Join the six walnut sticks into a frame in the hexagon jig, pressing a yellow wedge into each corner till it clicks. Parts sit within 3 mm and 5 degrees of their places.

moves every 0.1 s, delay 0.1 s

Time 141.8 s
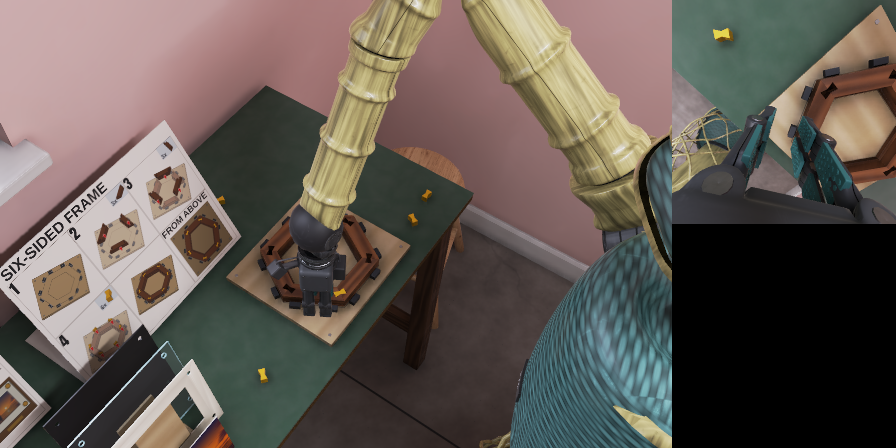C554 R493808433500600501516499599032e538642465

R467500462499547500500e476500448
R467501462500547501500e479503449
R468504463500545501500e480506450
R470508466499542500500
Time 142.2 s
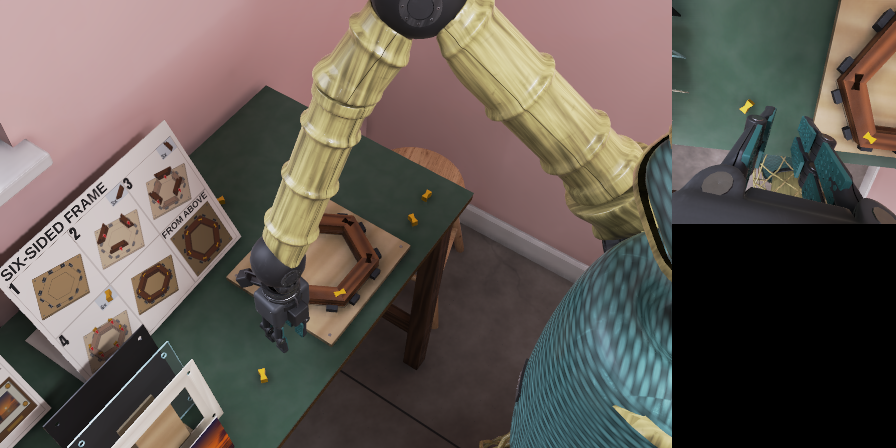C554 R479809417500600501576499565032e527642442

R477514474499533500500
R485518482500522501500
R492517491500512501500
R497512497
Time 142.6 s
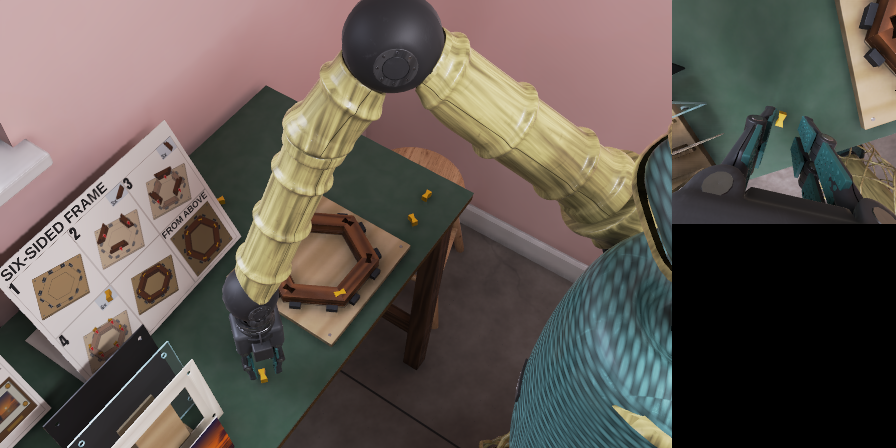C554 R470815407500600500596499527032e519647425

R501507500
hold
hold
hold
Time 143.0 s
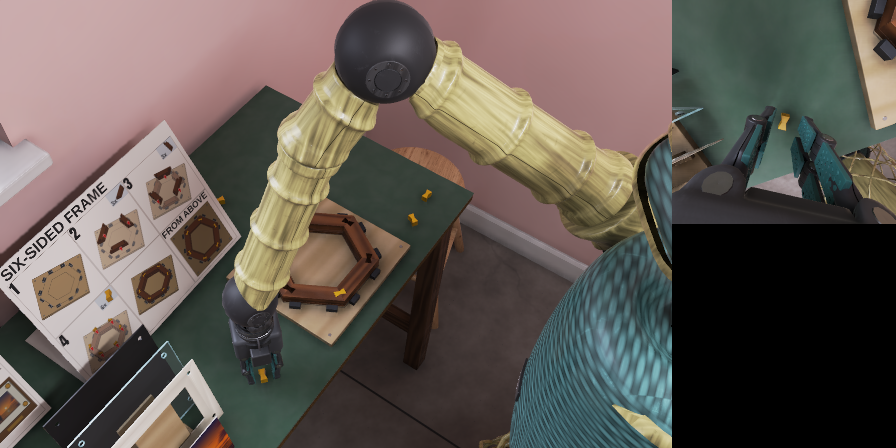C554 R470817407500600500597500525032e517650423

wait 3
R500500500
hold
hold
R500507501500498500500
R500514502500495500500
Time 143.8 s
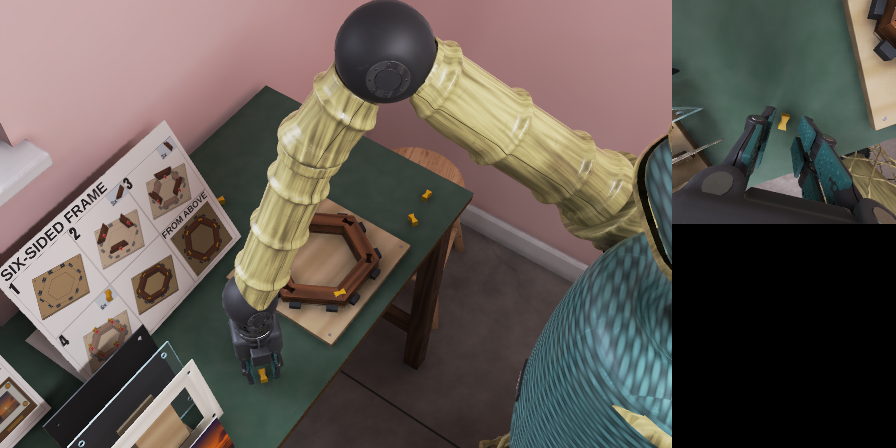C554 R470817407500600500597500526032e517650423

R500517501500496500500
R500514501500498500500
R500508500
R500503499
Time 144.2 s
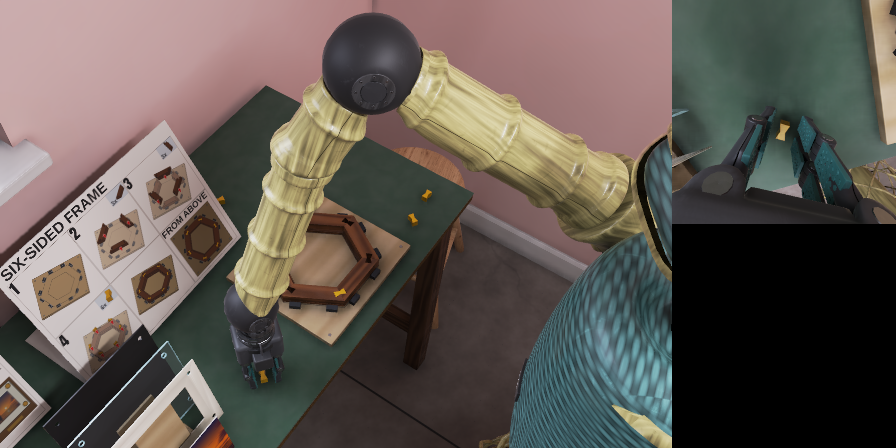C554 R470824407500600500595500530032e513654423

hold
R500501500
R500501500500500500468
R500500500
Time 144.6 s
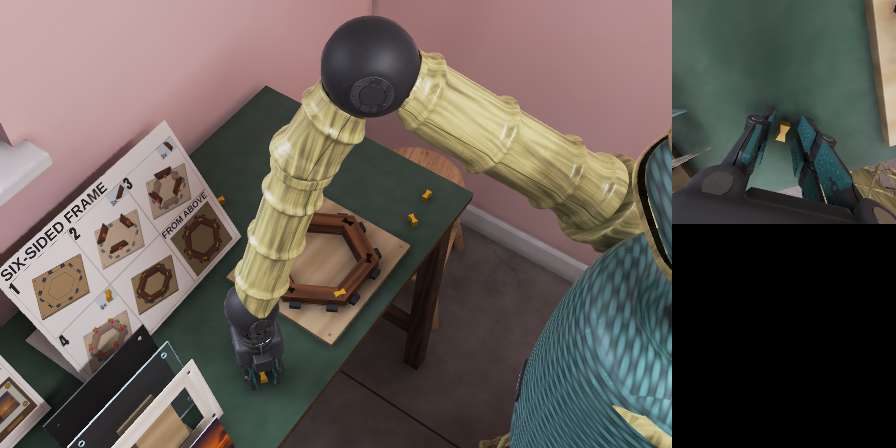C554 R470824407500600500595500530032e513655422

hold
hold
hold
hold
R500490500
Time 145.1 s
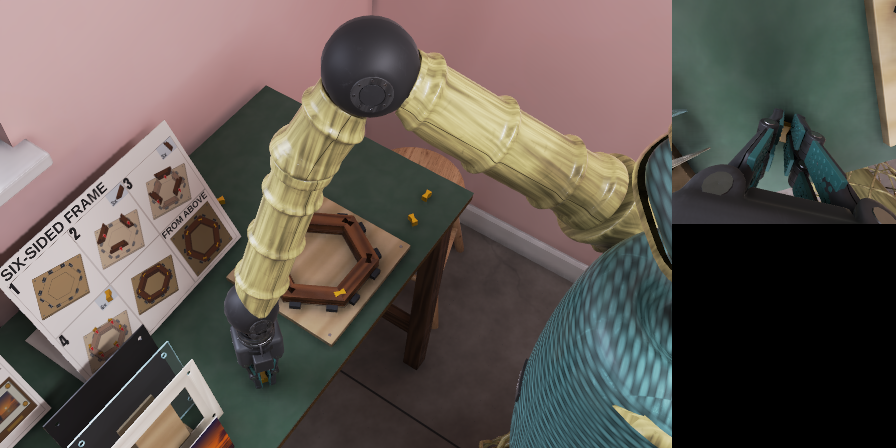C554 R470824407500600500595500530012e513655422

R501478501
R506468506500501500500e520475512
R513465514500503500500e525472518
R521473526500505500500
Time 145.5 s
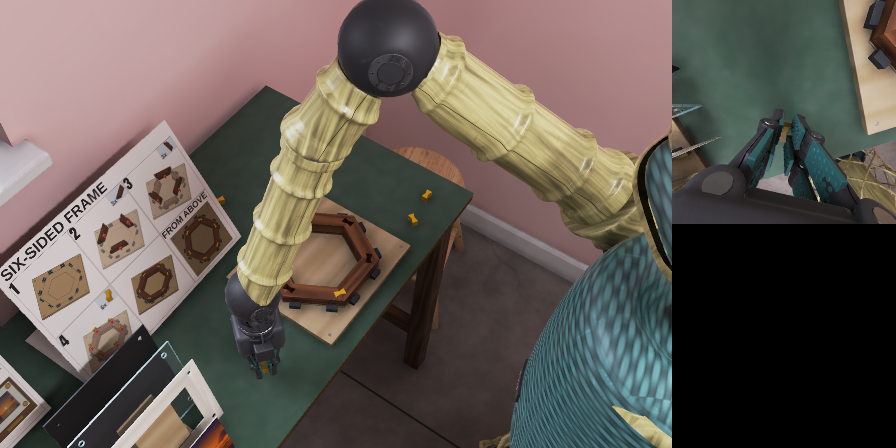C554 R471814409500600500596500529012e518649424

R528485535500507499500
R532494539500508499500
R533498540500508499500
R534500540500508500500
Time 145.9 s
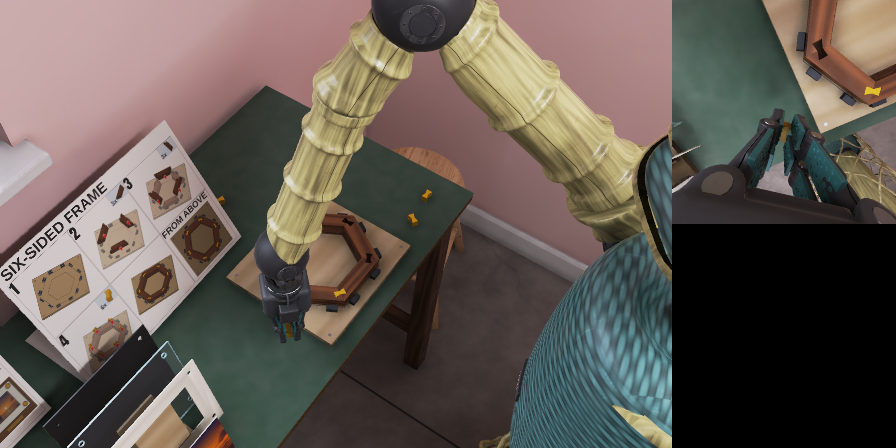C554 R484808424500600500598500519012e527640433

R534500540501507500500e514492522
R533500540501507500500e514493523
R533500540500508499500
R533500540500508499500
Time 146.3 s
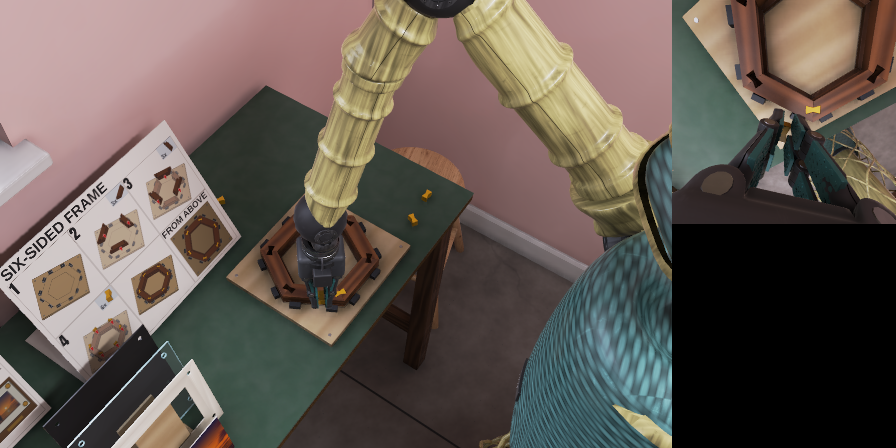C554 R498808441499600499600501508012e534636444

R533500540501508500500
R533501539501508500500
R531503537501507499500
R527507532501506499500
